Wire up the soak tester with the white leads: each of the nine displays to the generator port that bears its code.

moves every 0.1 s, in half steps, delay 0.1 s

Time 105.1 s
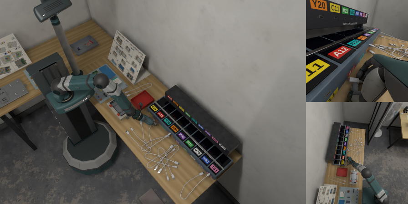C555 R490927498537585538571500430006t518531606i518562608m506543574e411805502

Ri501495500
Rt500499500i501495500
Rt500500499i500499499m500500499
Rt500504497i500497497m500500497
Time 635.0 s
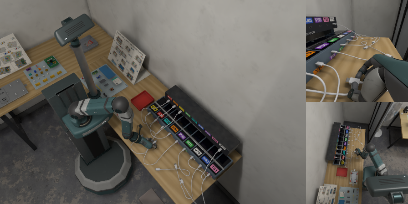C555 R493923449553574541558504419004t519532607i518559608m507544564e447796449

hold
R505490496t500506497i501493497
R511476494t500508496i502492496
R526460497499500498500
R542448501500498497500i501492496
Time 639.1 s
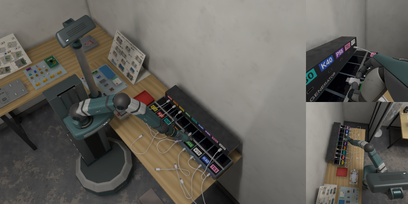C555 R557895449553572545565500424005t518532607i518559608m506546563e449793453

R599500466502504499500t501517490i503484490
R582504477
R562506488t501516491
R539506497
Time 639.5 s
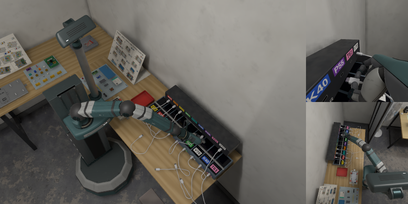C555 R576896444553572545563501422004t519533607i521559609m506546563e455809451

R517504502500500497500
R504502502t501515492i501486491
Rt500511494i499490494
R502500499t500508496i500492496
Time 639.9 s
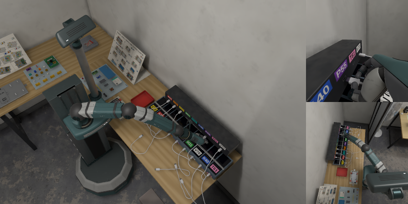C555 R580897444554571545563501423005t519532607i518559608m506546563e457816451

hold
hold
hold
R501498502498498501500
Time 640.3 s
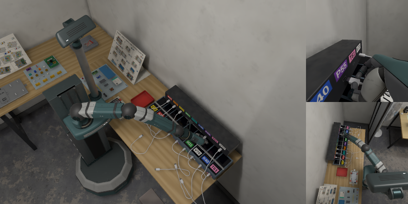C555 R580897444554571545563501423005t519532607i518559609m506546563e457816451

R504496502497496503500t501509495i502491495
R505498503495496504500
R505498503495496504500
R505498503t500510495
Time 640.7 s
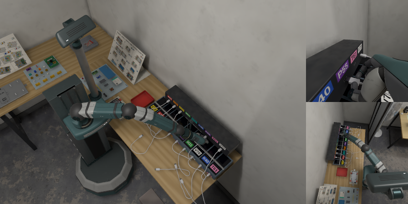C555 R581897445552573544565500424005t519532607i518559609m506546563e457817451

R505500503
R504502502
R503502500
R501498502500500500500t501511494i502490494
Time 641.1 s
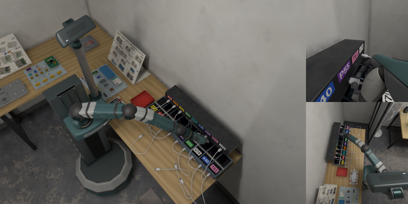C555 R582897445551574544566500424005t518532607i519559609m506546563e457818452

R500496503t501510495
R501496504t501511494i502489493
R503500503t501513493i501487492
Rt502515492i502486491
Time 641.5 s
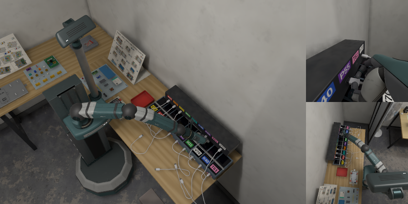C555 R582896445551574544566500424004t518533607i520559608m506546563e457818452

Rt502517490i503484490
Rt503519489i504482489
Rt503520488i504482488
hold
